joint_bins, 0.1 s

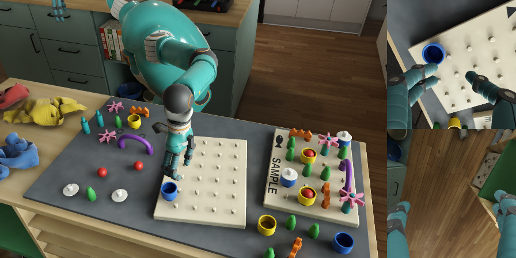R joints 141 111 -81 117 119 -111 -30, 364 -377 1057, 0 1 -100, 32 95 1, 126, tips 0 -75 146, 12 74 147, -12 74 147. L joints 121 126 -92 55 99 -101 -15, 250 773 982, 2 1 -100, -87 -50 -2, 43, tips 0 31 145, 12 -29 147, -12 -29 146. Torso joints 370. Base. Camera 489 1354 1661, -33 -68 -65, -89 45 -2

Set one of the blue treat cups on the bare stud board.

128 128 128 128 128 128 128 255 128 128 128 128 128 128 128 128 128 128 127 128 127 128 128 128 111 128 128 128 128 128 128 128 128 128 128 128 128 128
